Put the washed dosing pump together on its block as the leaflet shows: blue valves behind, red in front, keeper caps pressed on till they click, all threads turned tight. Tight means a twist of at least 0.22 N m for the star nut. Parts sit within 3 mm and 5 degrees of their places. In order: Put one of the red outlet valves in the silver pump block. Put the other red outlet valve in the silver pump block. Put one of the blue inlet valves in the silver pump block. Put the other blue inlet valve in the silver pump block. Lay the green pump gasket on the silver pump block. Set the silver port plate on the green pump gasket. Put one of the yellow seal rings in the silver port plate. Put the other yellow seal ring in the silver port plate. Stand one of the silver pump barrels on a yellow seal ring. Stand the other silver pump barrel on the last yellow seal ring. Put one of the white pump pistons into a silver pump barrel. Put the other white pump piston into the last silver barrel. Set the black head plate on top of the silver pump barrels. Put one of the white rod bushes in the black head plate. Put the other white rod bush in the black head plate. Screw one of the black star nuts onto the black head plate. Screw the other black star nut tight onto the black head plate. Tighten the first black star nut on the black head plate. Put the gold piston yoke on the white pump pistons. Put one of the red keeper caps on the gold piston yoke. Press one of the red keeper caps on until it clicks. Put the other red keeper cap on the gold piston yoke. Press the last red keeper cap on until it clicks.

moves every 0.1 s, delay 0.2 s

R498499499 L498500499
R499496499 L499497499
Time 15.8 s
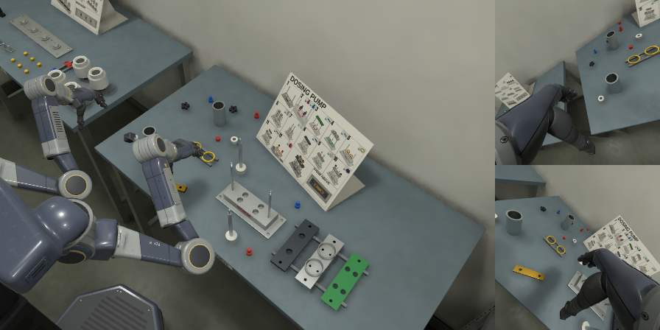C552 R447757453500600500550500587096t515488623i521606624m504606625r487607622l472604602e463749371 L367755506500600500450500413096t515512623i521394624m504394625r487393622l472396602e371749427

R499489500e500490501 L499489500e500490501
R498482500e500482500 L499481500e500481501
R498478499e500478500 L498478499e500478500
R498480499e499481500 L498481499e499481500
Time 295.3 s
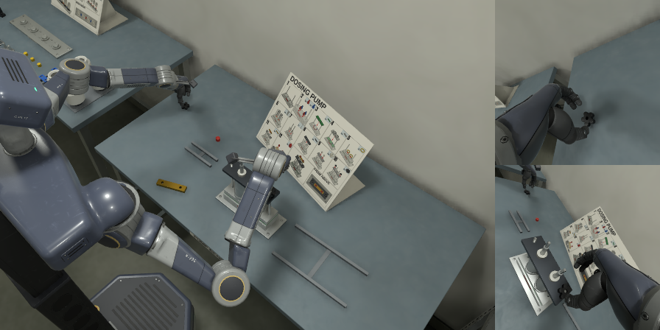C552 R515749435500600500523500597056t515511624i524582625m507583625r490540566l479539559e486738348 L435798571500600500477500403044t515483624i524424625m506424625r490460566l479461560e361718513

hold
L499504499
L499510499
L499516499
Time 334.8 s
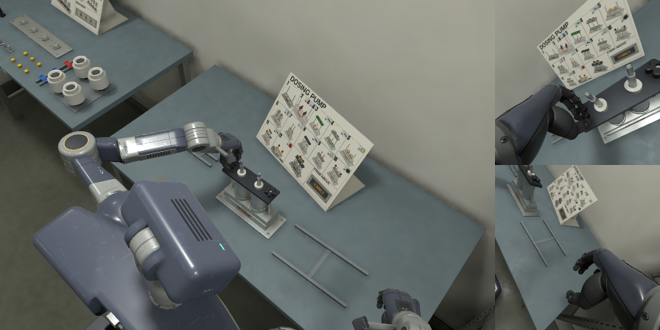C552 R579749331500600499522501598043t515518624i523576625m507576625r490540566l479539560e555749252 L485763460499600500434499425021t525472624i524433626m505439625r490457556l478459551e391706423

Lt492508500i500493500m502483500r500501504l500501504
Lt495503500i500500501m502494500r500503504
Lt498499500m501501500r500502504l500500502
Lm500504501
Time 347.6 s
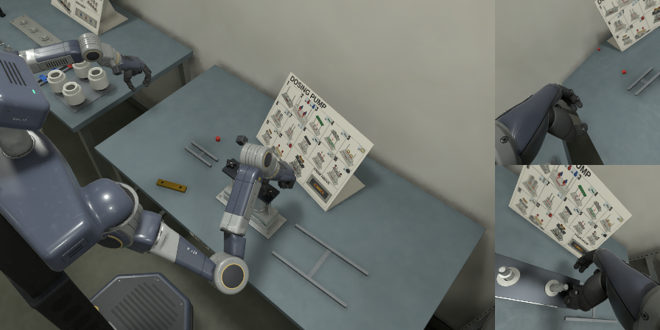C552 R520764436489599492582513556056t515509624i524580625m507579626r490540566l479539560e485744357 L403750538500600500420500439032t515477624i523430625m506429625r490460566l479461559e306701504

R490488488505501494500t501514499i499495500m500495499r500500497l501500497
R493492491504501496500t501519498i499491499m499491498
R496496495502500498500t500503500i500499500m500499501r500500501l500500501
Rm500503501l500500502
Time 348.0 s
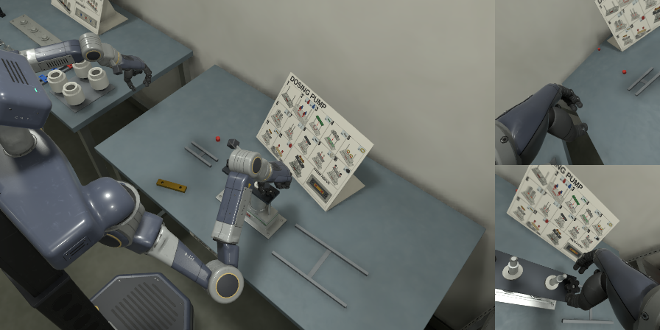C552 R518759433498600499583502556046t515515624i523576625m507576625r490540565l479539559e481747352 L403750539500600500420500439032t515477624i523430625m506429625r490460566l479461559e305701504

hold
hold
hold
hold
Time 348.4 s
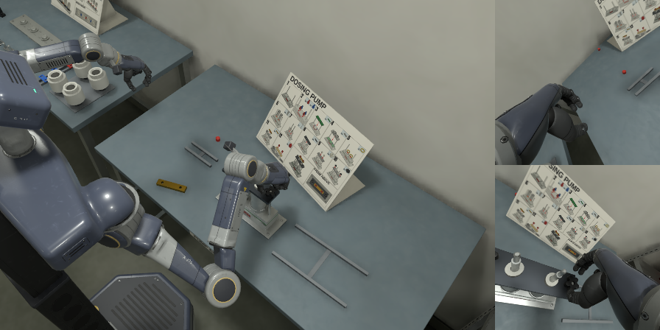C552 R517758432500600501583499556041t515519624i523575625m506575625r490540566l479539559e480748351 L403750539500600500420500439032t515477624i523430625m506429625r490460566l479461559e306701504

hold
hold
R500499499500485500500
R500500499500469499500
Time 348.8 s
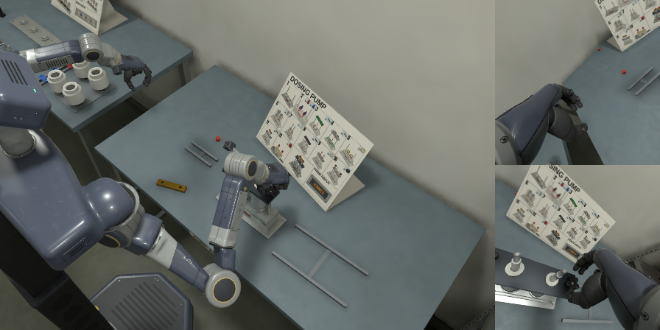C552 R517758432500600501583499556042t515519624i523575625m506575625r490540566l479539559e480748351 L403750539500600500420500439032t515477624i523430625m506429625r490460566l479461559e306701504

R500499498500463499500e500493486
R500499498500463500500
R500500499500463500500
R499500499500466500500
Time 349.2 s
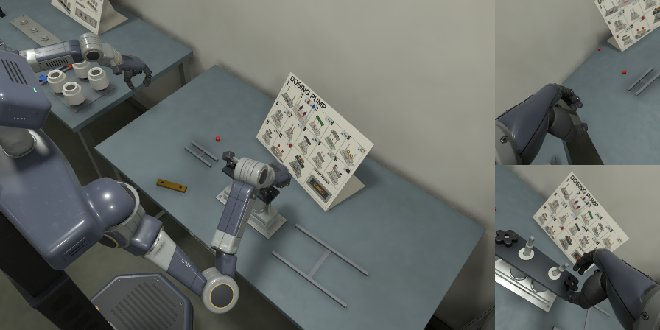C552 R517758432501600500557499582042t515519624i523575625m506575625r490540566l479539559e479747347 L403750539500600500420500439032t515477624i523430625m506429625r490460566l479461559e306701504

R499503497500479500500
R499508495
R499510496500499500500
R499509497
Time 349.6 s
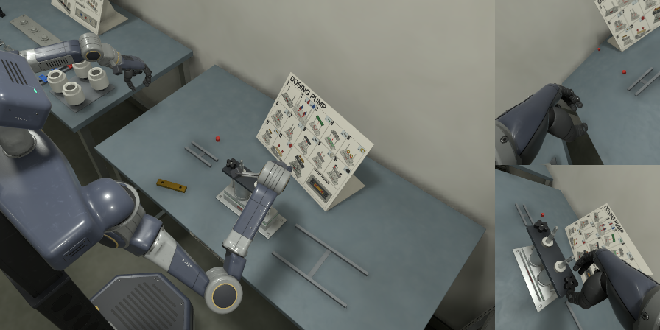C552 R517759432500600500515500599042t515519624i523575625m506575625r490540566l479539559e482744346 L403750539500600500420500439032t515477624i523430625m506429625r490460566l479461559e306701504

hold
hold
R500500500
hold
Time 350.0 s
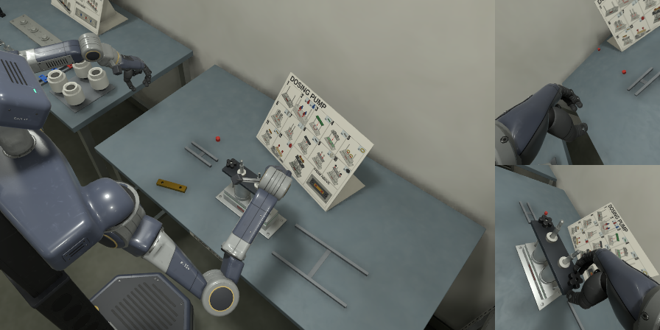C552 R517763431500600500514500599042t515519624i523575625m506575625r490540566l479539559e480746346 L403750538500600500420500439032t515477624i523430625m506429625r490460566l479461559e306701504

Rt500505500i500496500m500496500
Rm500495500
Rt500505500i500495500m500495500
Rt500504500i500495500m500495500
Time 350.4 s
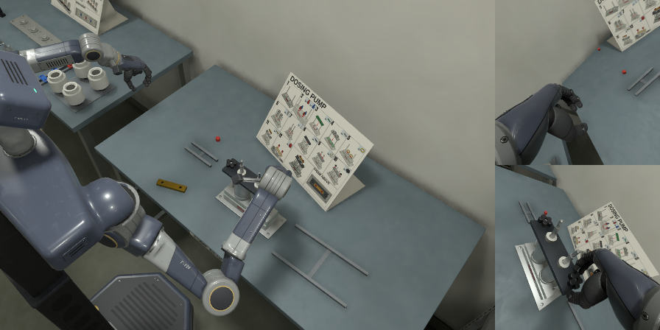C552 R517763431500600500515500599040t515520624i523574625m506575625r490540566l479539559e480746346 L403750539500600500420500439032t515477624i523430625m506429625r490460566l479461559e306701504

Rt500504500i500496500m500495500
R499499499t500504500i501500500m500495500
Rt500504500i500501500m500500499
Rt500501500i500499500m500499500
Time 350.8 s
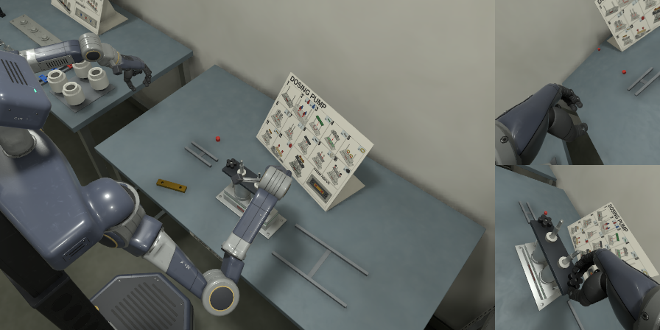C552 R517763431500600500515500599028t515526624i524569625m506568626r490540566l479539559e480746346 L403750539500600500420500439032t515477624i523430625m506429625r490460566l479461559e306701504

Rt501515496i499491498m500491497r500500499l500500499
Rt502528490i498484496m499484494r500500497l500500497
Rl501500497
Rt503527490i498485496m500486494r500500497
Rr500500497l501501498
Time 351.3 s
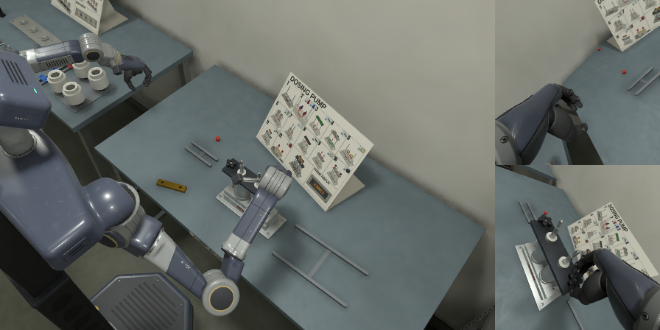C552 R517763431500600500515500599022t515530624i524567625m506566625r490540564l479539558e480746346 L403750539500600500420500439032t515477624i523430625m506429625r490460566l479461559e306701504

Rl501501498
Rr500500497l500500498
R498499500500501500500l500500498e502497499
R498499500500509500500r500501497l500500498e499499497
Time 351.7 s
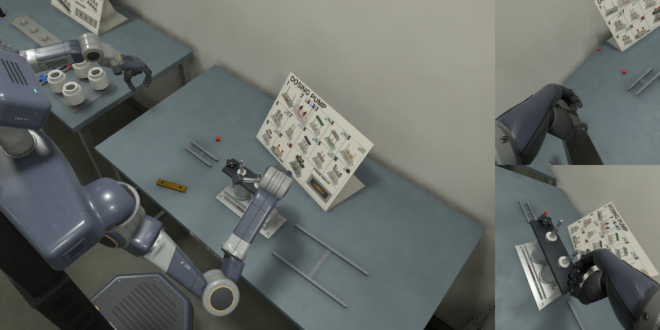C552 R517763431500600500515500599020t516530624i525566625m506564624r490540561l479540555e480746346 L404750539500600500420500439032t515477624i523430625m506429625r490460566l479461559e306701504

R499499499500518500500t503528488i497485495m499487494l500501498
R499499499500523500500t504527489i497486496m499487495
R499499499500524500500t506530487i496485495m499486494r499501499l500501499
R500499499500524499500t507533485i496483494m500484493l500501499
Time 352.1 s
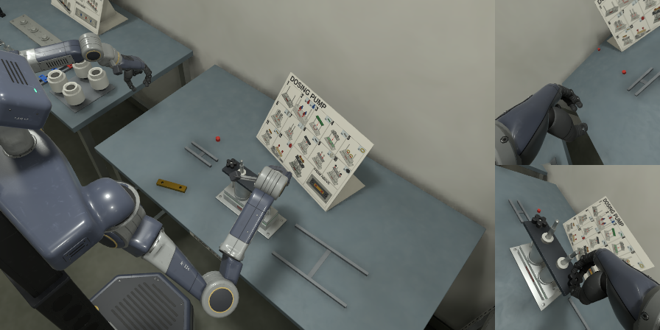C552 R517763431500600500528500596020t514530624i525566625m506564624r490541558l479540552e479746345 L403750538500600500420500439032t515477624i523430625m506429625r490460566l479461559e306701504

R500499499500523499500t508536482i496481493m500482491r500501499
R500499499500523500500r500501499
R501499499500524500500m500482492r500502499e504501508
R501499499500524500500
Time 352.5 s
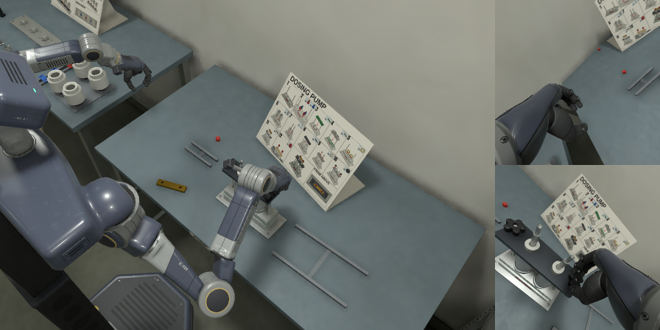C552 R517763431500600500559500581019t514531624i525566625m505564625r490541557l478541551e476750346 L403750539500600500420500439032t515477624i523430625m506429625r490460566l479461559e306701504

R501499499500524500500
R501499499499524500500
R501499499499523500500
R501499499500523500500
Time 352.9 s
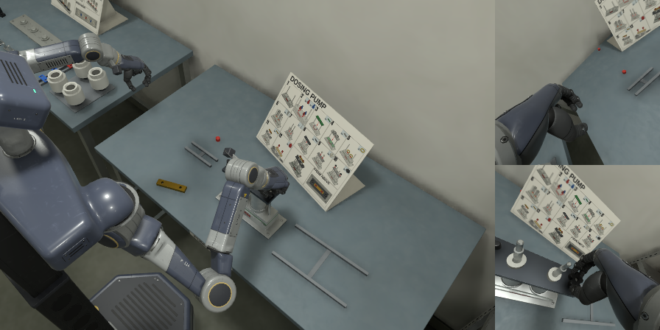C552 R516763431500600500583500556019t514531624i525565625m506564625r490543556l478541551e477751350 L403750539500600500420500439032t515477624i523430625m506429625r490460566l479461559e306701504

R501499498500524500500e507496517
R501499498500524500500
R501499498500523500500
R501499498499515500500t509536482
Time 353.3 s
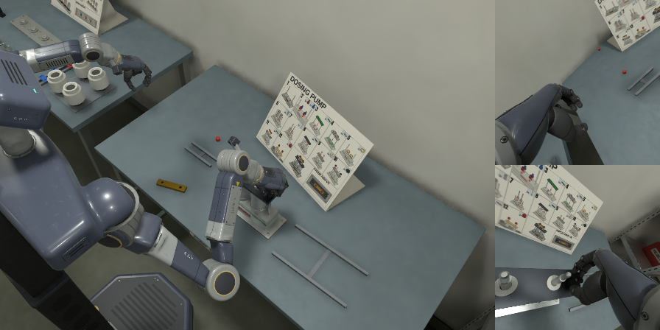C552 R516763431500600500597500524019t513531624i525565625m506564625r490543556l478541551e480751357 L403750539500600500420500439032t515477624i523430625m506429625r490460566l479461559e306701504

hold
hold
Rt508528489i497486495m500486494
Rt502510497i499495498m500495498
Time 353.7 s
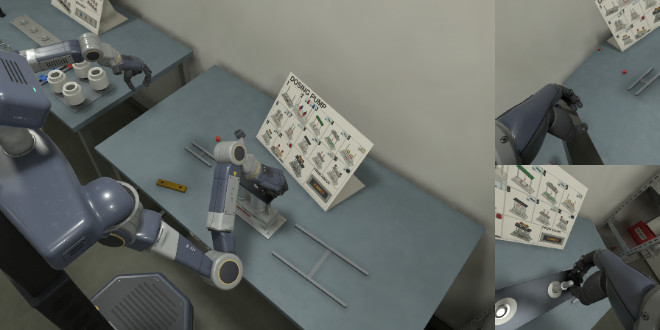C552 R516763431500600500600500503019t513531624i525565625m506564625r490543556l478541551e481750362 L403751539500600500420500439032t515477624i523430625m506429625r490460566l479461559e306701504

Rt500499500i500501500m500501500
Rt499498500i500502500m500502500
Rt500498500i499503500m500504500
Rt500498499i499504500m500505500
Rt501490500i499510500m500510500r500498503l500500503
